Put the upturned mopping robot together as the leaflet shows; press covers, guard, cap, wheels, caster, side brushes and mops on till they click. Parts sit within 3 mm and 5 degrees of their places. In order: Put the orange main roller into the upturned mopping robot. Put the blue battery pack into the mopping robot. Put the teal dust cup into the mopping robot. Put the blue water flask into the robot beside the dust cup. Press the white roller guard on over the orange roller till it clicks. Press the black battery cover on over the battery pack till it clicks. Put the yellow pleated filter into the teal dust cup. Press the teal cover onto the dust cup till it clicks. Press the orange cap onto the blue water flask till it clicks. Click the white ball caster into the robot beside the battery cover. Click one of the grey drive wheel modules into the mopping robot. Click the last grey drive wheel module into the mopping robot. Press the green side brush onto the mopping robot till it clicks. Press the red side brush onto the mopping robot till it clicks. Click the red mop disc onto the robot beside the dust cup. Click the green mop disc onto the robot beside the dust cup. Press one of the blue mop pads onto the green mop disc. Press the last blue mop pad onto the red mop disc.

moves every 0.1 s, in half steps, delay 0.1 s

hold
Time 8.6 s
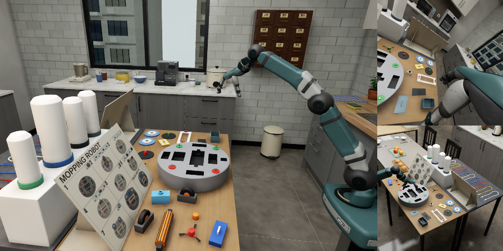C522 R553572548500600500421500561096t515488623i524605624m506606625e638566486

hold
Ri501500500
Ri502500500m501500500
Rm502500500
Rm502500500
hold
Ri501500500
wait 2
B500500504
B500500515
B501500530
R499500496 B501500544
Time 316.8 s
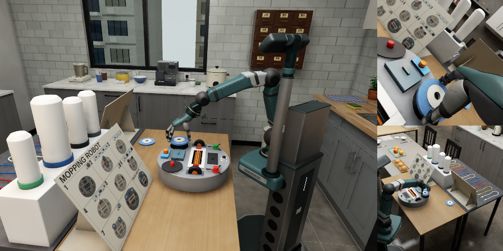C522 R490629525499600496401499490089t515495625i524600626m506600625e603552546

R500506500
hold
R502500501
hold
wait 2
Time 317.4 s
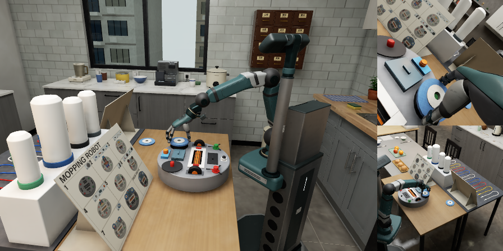C522 R490630525499600496401499490089t515496625i524600626m506600625e602552546

R500508500t500530501i500489502m500486500
R500516500t500531501m500485500
R500520500
R500518500i500488503
R500520500
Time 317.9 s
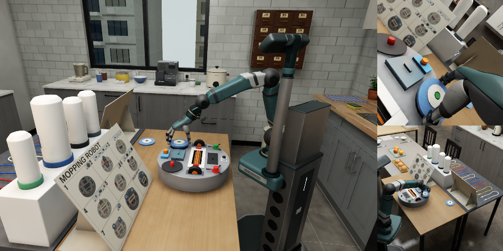C522 R490632525499600496401499490089t515496625i524600626m507600625e601552546

R500522500
R500528500
R500534500
R500532500
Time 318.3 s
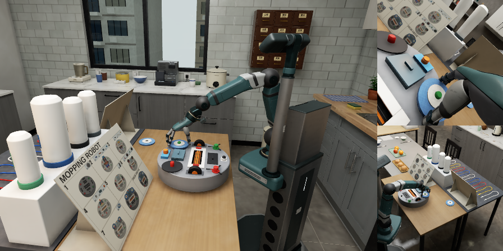C522 R490634525498600496401498490090t515496625i524600626m507600625e601552546

R500526500
R500514500
R500506500t501523502i499490502m500489500
R500500500t500508501i500497501m500496500
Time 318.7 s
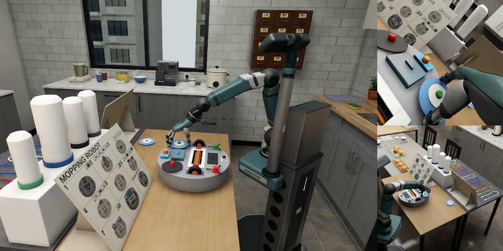C522 R490635525497600496401497490090t515495625i524601626m507600625e601552546

R500496500t500499500i500501500m500501500
R500496500t500497499i500501499m500503500
R500496500t500496500m500503501
hold
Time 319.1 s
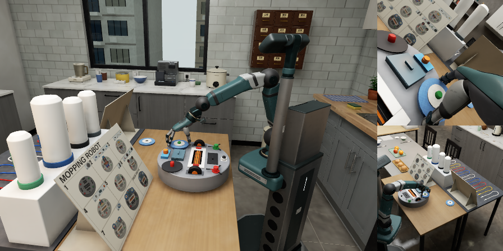C522 R490634525499600496401498490094t515493624i524602626m507602625e601552546

Rm500501500
R500496500500500500500i500502500m500501500
R499478502
R491460507500502500500i500503499
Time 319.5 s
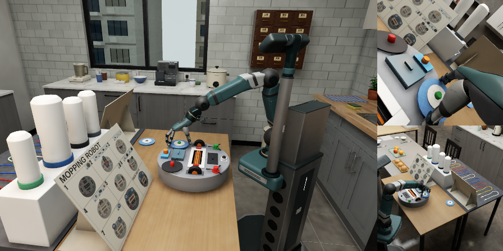C522 R490634525499600496401499490096t515491624i524601626m507604626e601552546

R463462525500506500500t500498499m500502499
R433480543502508501500i500502499
R416496558503510499500m500501500
R414500564503512499500t501498500i500502500
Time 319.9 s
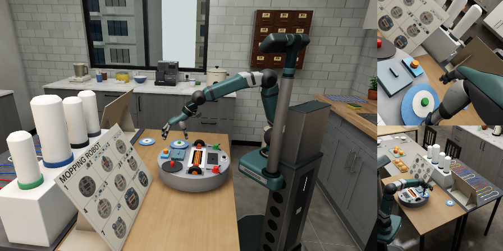C522 R483627530499600497400499493096t515490623i524604625m507606625e597553546

R416504571502512501500
R419508574502512501500
R422510578502512501500
R425514581502512501500
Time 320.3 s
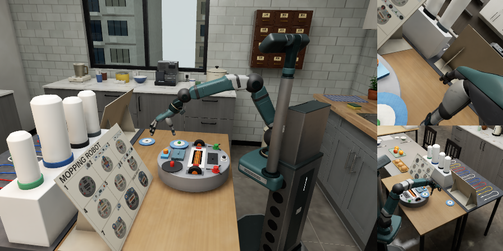C522 R465628543500600498400500502096t515488623i524605625m507606625e581560549

R429520582501512503500
R432524584501510503500
R437530583502510501500
R442540581502510501500
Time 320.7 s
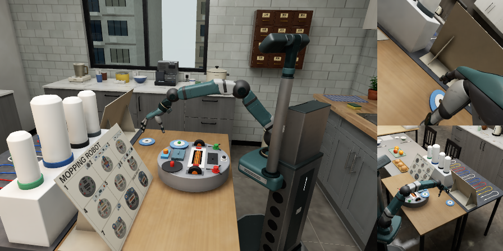C522 R450632559500600499400500510096t515488623i524604625m507606625e567570554

R453554570502508501500
R467562554501506503500
R482556532
R493542514
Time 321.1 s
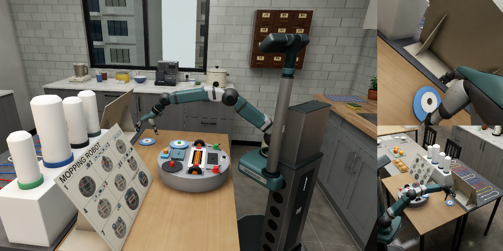C522 R440642573501600500401501516096t515488623i524604625m507606625e556582559

R498524506
R499508502500500500500
hold
hold
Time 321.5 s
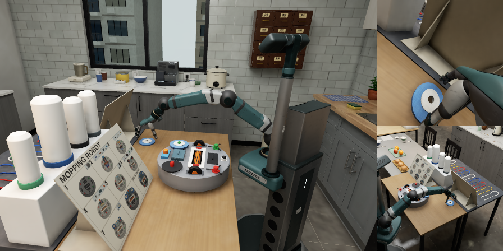C522 R439648575500600500401500516096t515488623i524604625m507606625e554584560

R502500501
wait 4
R500512500
R503524499
R503532499
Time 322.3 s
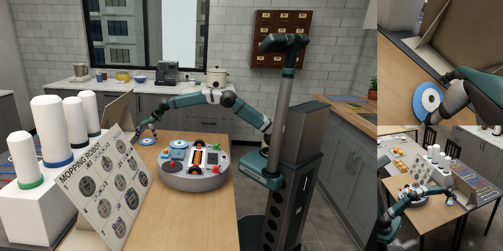C522 R439649575500600500401500516096t515488623i524604625m507606625e554584560

R502528501
R500524500
R500520500
hold
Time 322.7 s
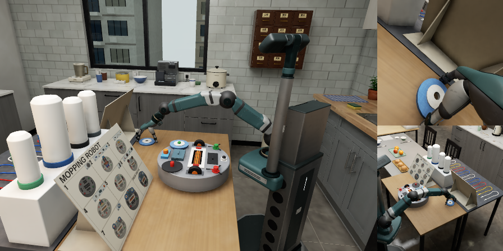C522 R439655575500600500401500516096t515488623i524604625m507606625e554585560

hold
R500508500
Rt500510501i500495500m499495500
hold
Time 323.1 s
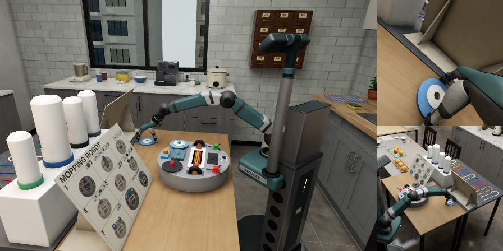C522 R439655575499600500401499516096t515488623i524604625m507606625e554584560

Ri500497500m500494500
Rt500502501i500504499m500493501
hold
Rm500493501
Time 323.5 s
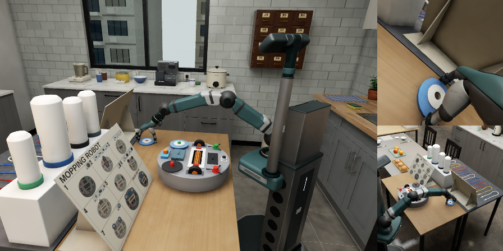C522 R439655575499600500401499516095t515493624i524602626m507603625e554584560

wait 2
R503508499t500505501i500498501m500497501
Rt500515502i500493502m500492501
Rt500524502i499489503m500487501
Rt500526502i499488503m500484501
hold
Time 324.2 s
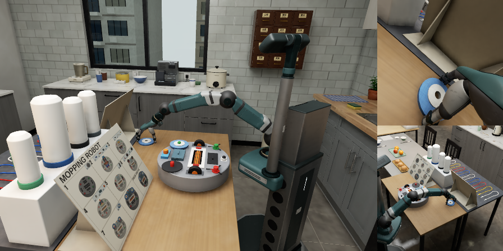C522 R439655575499600500401499516091t515496625i524602625m507602625e554584560

Rt501524501
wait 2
R501484496
R504458491
R504430472500496500500
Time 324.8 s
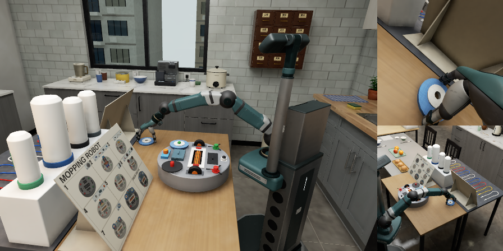C522 R439653575500600500401500516090t515496625i524601626m506601625e554584560

R506418449500492500500
R510424427501488498500
R514436411501486498500
R518450400500484500500
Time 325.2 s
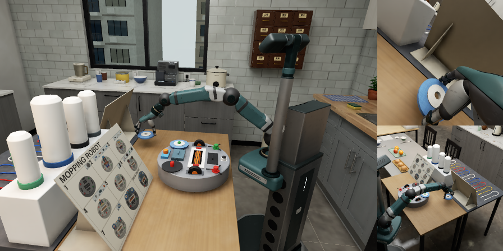C522 R441638563500600500400500510090t515496625i524601626m506600625e557579556

R522460395500484500500
R525466392500484500500
R530472392500484500500
R535478389500482500500
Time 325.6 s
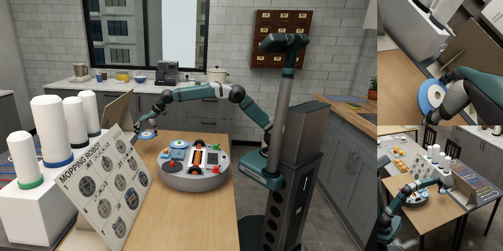C522 R445630545499600500400499500090t515496625i524601626m506600625e562574549

R537482390500482500500
R541484391498482499500
R546486393498482499500
R551488393500482500500
